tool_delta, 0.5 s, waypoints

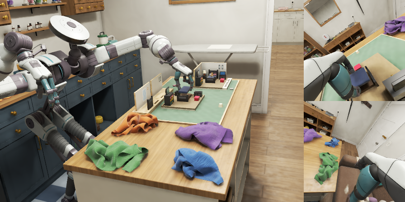R -455 370 1138, 1 100 0, 68 -1 -73, 119, tips 21 -14 152, 30 130 154, 6 130 155. L 168 573 1785, 2 100 -2, -92 2 39, 32, tips 20 -23 153, 22 -94 155, 9 -56 78. Base. Camera 670, -2 34 94, 100 7 0

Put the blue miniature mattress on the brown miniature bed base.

R500500500t500500500m500500500 L501501526500500501485t502489499i501510498m500500500 B500500500
